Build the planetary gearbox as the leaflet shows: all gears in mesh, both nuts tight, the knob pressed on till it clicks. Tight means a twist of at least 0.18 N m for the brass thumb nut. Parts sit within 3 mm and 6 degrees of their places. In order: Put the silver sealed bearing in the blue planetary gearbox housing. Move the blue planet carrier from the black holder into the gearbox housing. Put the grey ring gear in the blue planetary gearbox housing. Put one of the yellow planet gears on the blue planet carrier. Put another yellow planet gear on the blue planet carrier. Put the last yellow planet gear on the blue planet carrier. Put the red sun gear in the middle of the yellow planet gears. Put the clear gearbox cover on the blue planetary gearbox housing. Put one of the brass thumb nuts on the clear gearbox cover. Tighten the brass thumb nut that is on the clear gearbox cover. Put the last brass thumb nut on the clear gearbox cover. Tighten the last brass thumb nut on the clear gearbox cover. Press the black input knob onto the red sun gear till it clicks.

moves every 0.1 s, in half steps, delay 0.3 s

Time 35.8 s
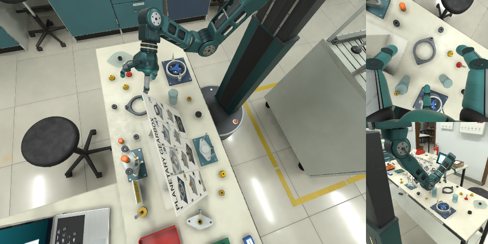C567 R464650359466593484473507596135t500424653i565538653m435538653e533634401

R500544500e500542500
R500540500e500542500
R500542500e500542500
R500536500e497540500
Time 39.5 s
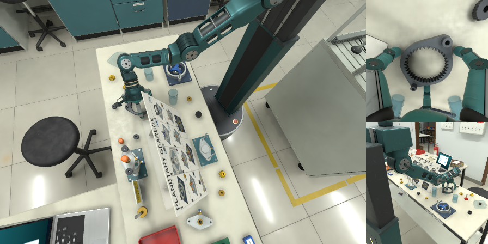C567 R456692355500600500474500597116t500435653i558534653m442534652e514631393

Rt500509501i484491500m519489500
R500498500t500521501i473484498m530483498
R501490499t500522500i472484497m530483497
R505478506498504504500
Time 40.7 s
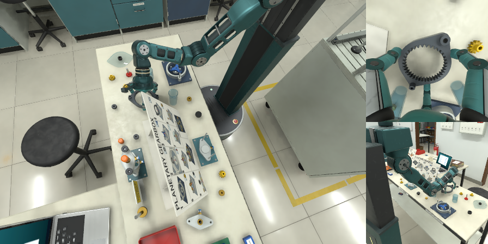C567 R464682365483598494491505599109t500433653i552530653m447531652e534653403

R542472551491528508500
R533478540493520507500
R524484530496514504500i474483497m528483497
R513490518497508503500i474483497m528483497
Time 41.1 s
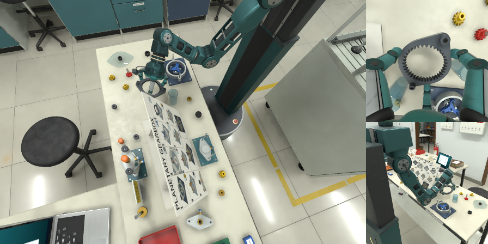C567 R474675376472595490513514598109t500433653i552530653m447531652e547661409

R507496507i474483497m528483497
Ri474483497m528483497
Ri474483497m528483497
Ri474483497m528483497
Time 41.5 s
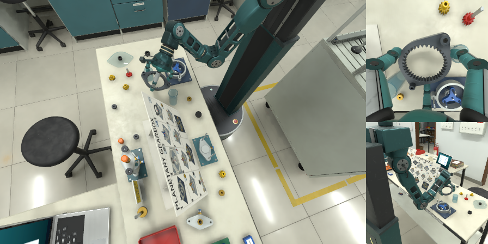C567 R478672382468594490522518596109t500433653i552530653m447531652e552663411

R499494499i474483497m528483497
R500482500i474483497m527483497e497482500
R500466500i474483497m527483497e500466500
R500456500i475483497m527482497e500456500
R500458500i475483497m527482497e500456500
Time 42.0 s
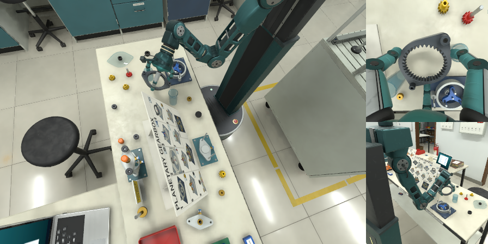C567 R478672382468594490521518596109t500433653i552530653m447531652e551661411

R500468500i475482497m527482497e501464501
R500484500i475482497m527482497
Ri475482497m527482497
Ri475482497m527482497
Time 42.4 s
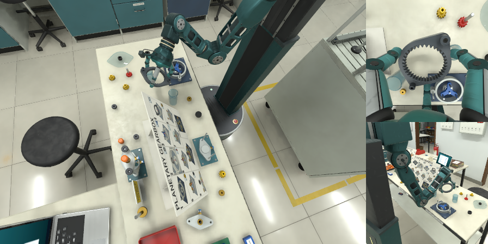C567 R478663382468594490521518596109t500433653i552530653m447531652e551653411

Ri475482497m527482497
Ri475482497m527482497
R501500501i475482497m527482497
R505500506499502499500i475482497m527482497
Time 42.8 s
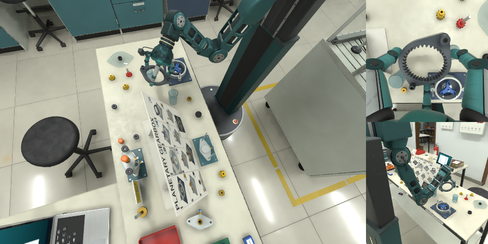C567 R478662382468594490521518596109t500433653i552530653m447531652e551652411

R511502512497508497500i475482497m527482497
R516504521498514494500i475482497m527482497
R522506528496520493500i475481497m527482497
R528508534494528490500i475481497m527482497
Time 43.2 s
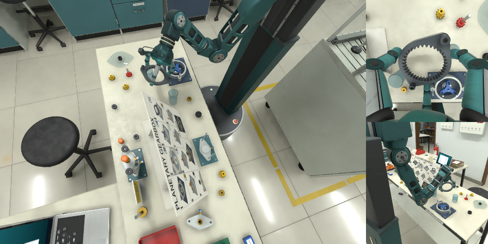C567 R479662383469594490524518595109t500433653i552530653m447531652e552653411

R529510536495532488500i475481497m527482497
R528508537495536488500i475481497m527482497
R528508534495536488500i475481497m527482497
R528508534495538488500i476481497m527481497
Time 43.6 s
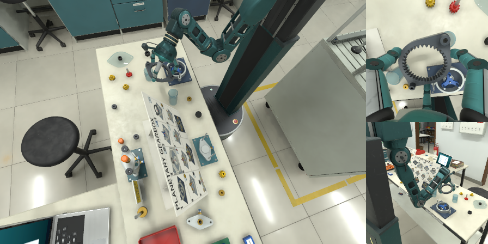C567 R484664390473596492542519589109t500433653i552530653m447531652e558655413

R526508533496538490500i476481497m527481497
R526508533498536489500i476481497m527481497
R525508531496536487500i476481497m527481497
R524506533498536486500i476481497m527481497
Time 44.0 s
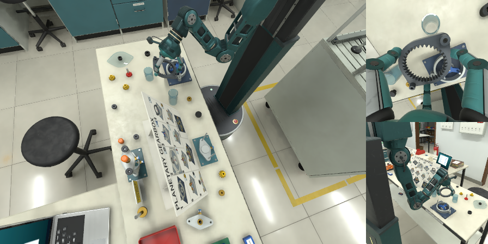C567 R490666397479598494566518573109t500433653i552530653m447531653e564656414

R524508533499534484500i476480497m526481497
R525508531501534483500i476480497m526481497
R525508531502534485500i476480497m526481497
R524506530502530487500i476480497m526481497
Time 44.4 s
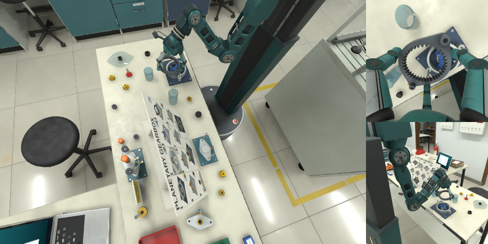C567 R496668404488599497584512554109t500433653i552530653m447531653e566656414

R521506527502524487500i476480497m526481497
R516504521500516492500i476480497m526481497
R509502513502510496500i476480497m526481497
R505502506i476480497m526481497
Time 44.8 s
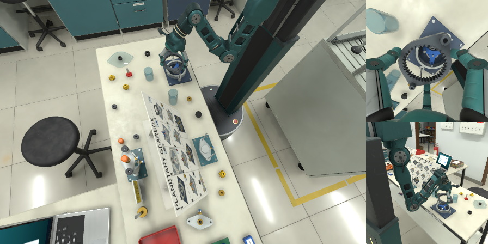C567 R501669410498600499594502534109t500433653i552530653m447531653e567657415

R501500501i476480497m526481497
Ri476480497m526481497
Ri476480497m526481497
Ri476480497m526481497
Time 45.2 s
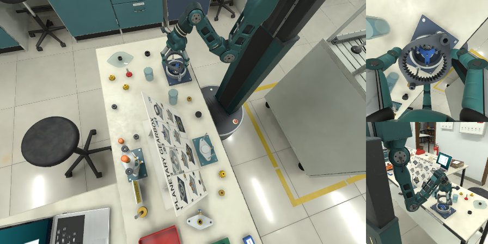C567 R502670412500600500595500530109t500433653i552530653m447531653e568657415

Ri476480497m526481497
Ri476479497m526481497
Ri477479497m526481497
Ri477479497m526481497
R501502501t500522500i477479497m526481497
R504504502500502500500i477479497m525481497
R507508502i477479497m525481497
R507512502i477479497m525481497
R507516502i477479497m525481497
R503516500i477479497m525481497
